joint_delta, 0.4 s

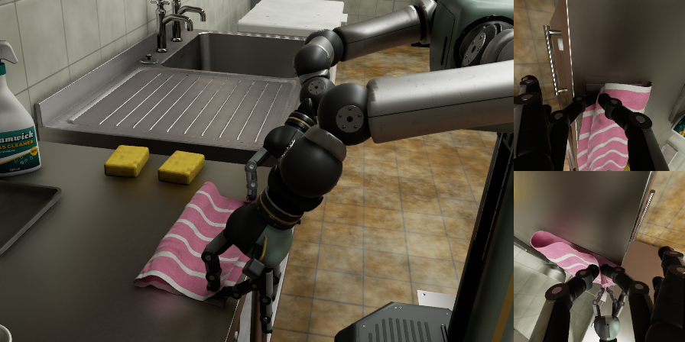R joints 73 -12 -82 83 -50 -40 -27, 485 356 29, 41 63 -66, -88 7 -48, 0, tips 0 -9 146, 23 84 142, 0 8 148, -23 84 142. L joints 21 104 -32 95 -48 11 -88, 501 633 32, 48 -2 -87, 87 -6 49, 0, tips 0 7 146, 23 -87 141, 0 -10 148, -23 -78 145. Torso joints 666. Camera 381 1247 529, 11 -89 -45, -99 -14 4

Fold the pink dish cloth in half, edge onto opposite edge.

Rt500509496i500500500m500487495r500499500 L501502500501499501501500t500486493i500498499m500522489r500501500
